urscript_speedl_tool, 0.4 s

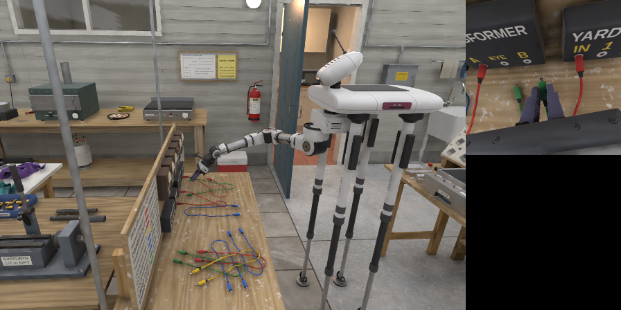R -242 812 1604, -64 75 -16, -22 1 97, 13. Base. Camera 889, 0 37 93, 100 -1 0

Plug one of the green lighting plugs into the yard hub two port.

speedl(in_tool([0.061, 0.124, -0.165, -0.10, 0.00, 0.13]), a=5)
rq_move(255)
set_base([0.000, 0.000, 0.000])
